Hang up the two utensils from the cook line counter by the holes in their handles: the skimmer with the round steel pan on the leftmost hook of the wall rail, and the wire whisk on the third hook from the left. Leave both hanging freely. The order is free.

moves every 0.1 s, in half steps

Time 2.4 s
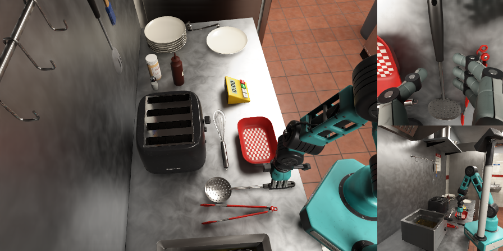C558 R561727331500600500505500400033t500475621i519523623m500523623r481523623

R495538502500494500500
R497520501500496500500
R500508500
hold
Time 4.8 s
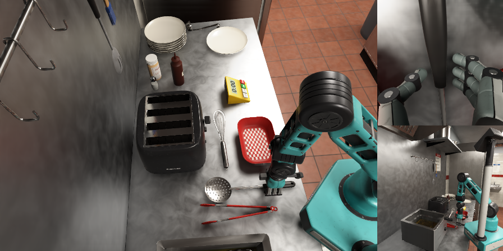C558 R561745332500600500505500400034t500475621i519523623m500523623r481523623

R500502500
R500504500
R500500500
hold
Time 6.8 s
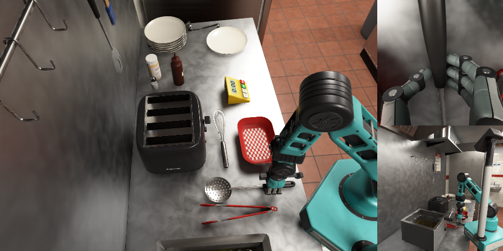C558 R561745332500600500505500400019t500481621i519515623m500515623r481515623

Rt500499500i500501500m500496500r500496500
Ri500501500m500501500r500496500
Rt500499500i500499500m500499500r500501500
Rt500509498i500495499m500496499r500497499
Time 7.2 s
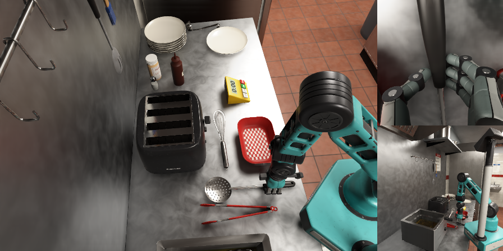C558 R561745331500600500505500400019t500480621i519515623m500514623r481513623

Rt500517494i500491497m500492497r500494497
Rt500523490i500489496m500489496r500489496
Rt500521491i500489496m500489496
Rt500520491i500488496m500488496r500489496
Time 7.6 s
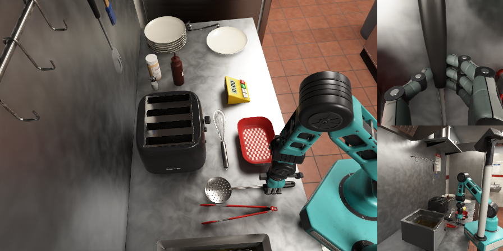C558 R561745332500600500505500400015t500484621i519514623m500513623r481512623

hold
hold
R500498500
R500494500502500496500
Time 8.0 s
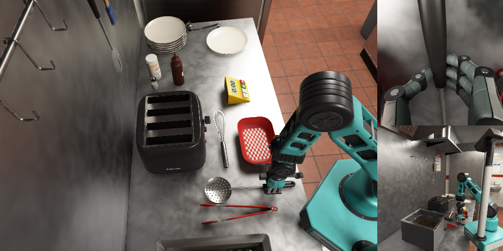C558 R561745332500600500505500400015t500484621i519514623m500513623r481512623

R499494502501500489500
R497494501502500481500
R496496500501500474500
R496496498501498470500
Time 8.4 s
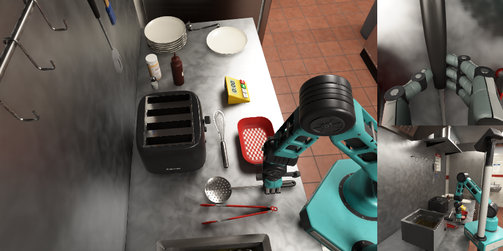C558 R561744332512599501505500400015t500484621i519514623m500513623r481512622

R496496500502500468500
R496494500501500465500
R496494500502500463500
R496496500502500463500
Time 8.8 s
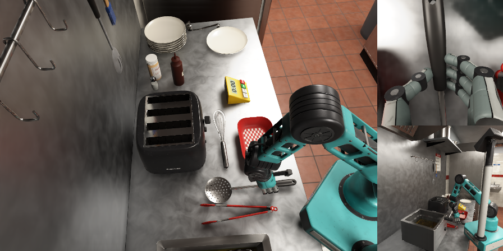C558 R561743332539592502505500400015t500484621i519512623m500513623r481511622

R496496498502500463500
R497496501502500463500i500492497m500487494r500491497
R497498501504500464500
R496498500502500463500
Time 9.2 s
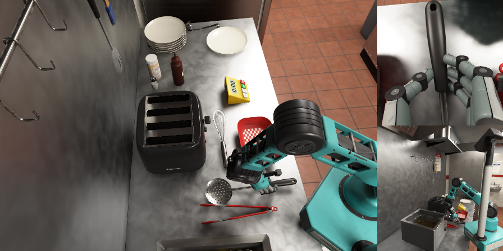C558 R561742332560580503505500400014t500485621i519511623m500514623r481508622

R496498498501500465500i500491496m500485494r500495498
R497498501501498465500
R498500499503498466500t500517492m500483493r500498499
R498500499502500468500
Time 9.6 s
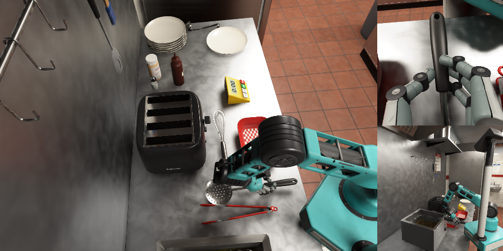C558 R560741332578563504505500400014t500487620i519506620m500516624r481506621

R498500499502500472500t500517492i500495499m500480492
R498500499502500477500t500515493r500495498
R498500499501500483500
R499500502500500487500
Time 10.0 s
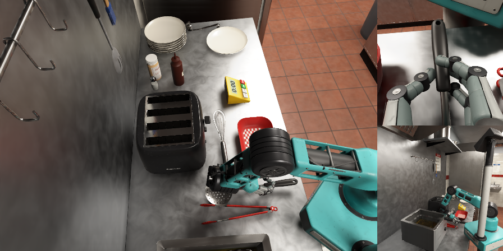C558 R560741332587548504504500400014t500488620i519502619m500517624r481503620

R500500500
hold
hold
hold
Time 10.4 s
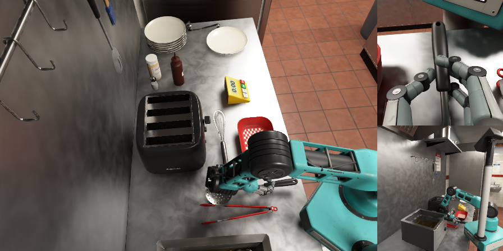C558 R560741332589546504504500400014t500488620i519501619m500517624r481501619

R496490498501500503500t500515494i500499500m500477491r500498500
R493476497504500506500
R488462492504502511500
R485450490504504515500t500516493i500499500r500497499
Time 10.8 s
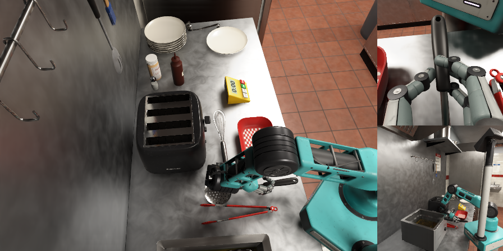C558 R559737331587549504504502400014t500488620i519501619m500517624r481501620

R481434489506506520500
R479422488508508524500i500499499m500476490r500495497
R477410489509510528500
R475402488509514533500
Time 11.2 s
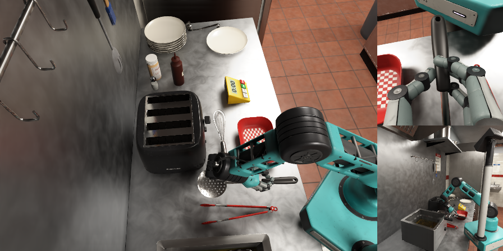C558 R554721328577563503498508400014t500488621i519500619m500517624r481501620

R478402490510516534500
R480406491510518534500
R482412491510520531500
R484414492510520531500
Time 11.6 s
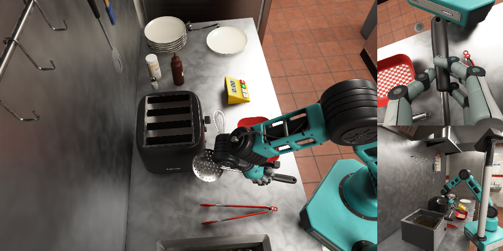C558 R549699326558582499480513403014t500488621i519499618m500517624r481501620

R486418493508520530500
R486420491507522532500
R486426493506524529500
R486428493507526528500
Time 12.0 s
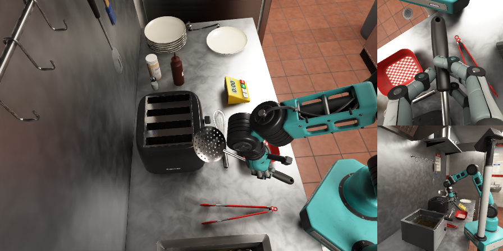C558 R546683324538592496461512409014t500488621i519499618m500517624r481501620

R484432492507528528500
R484436492505528527500
R482436491503528526500
R482440491503528526500
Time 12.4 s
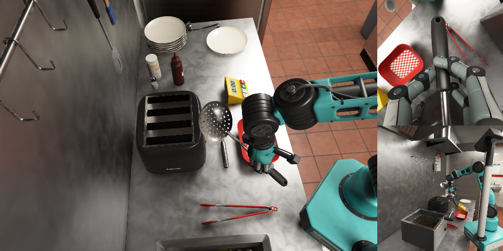C558 R542671323521598494444507417014t500488621i519499618m500517624r481501620

R482440491501530525500
R480440491500532524500t500515493m500475489
R477444489500532524500
R477446487499532521500
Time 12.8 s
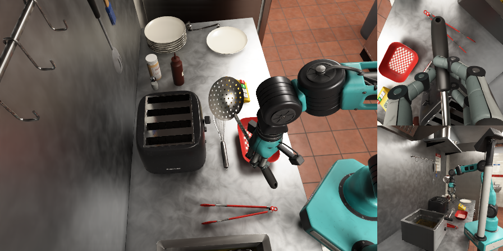C558 R537658321501600492426496432014t500488621i519499618m500517624r481501620

R475448488497532521500
R473448487494532522500
R471448486492532521500
R471450486491534518500
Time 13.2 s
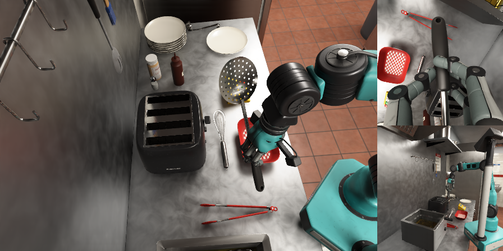C558 R531646317482598490413480454014t500488621i519499618m500517624r481501620

R469452485490534517500
R468452483489532519500
R466452484487532518500
R468452484486532515500
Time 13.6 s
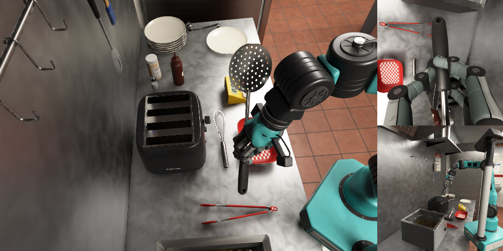C558 R524636314467594488409465478014t500488621i519499618m500517624r481501619

R466452484486532515500
R465452481483532516500
R464452483482532516500
R464452483482532516500
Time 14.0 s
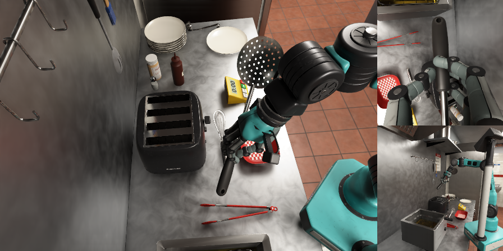C558 R517627311456588486411455502014t500488621i519499618m500517624r481501619

R464452483482530514500
R462450482480530515500t500515494r500496497
R461450484480530515500
R464450483478528514500
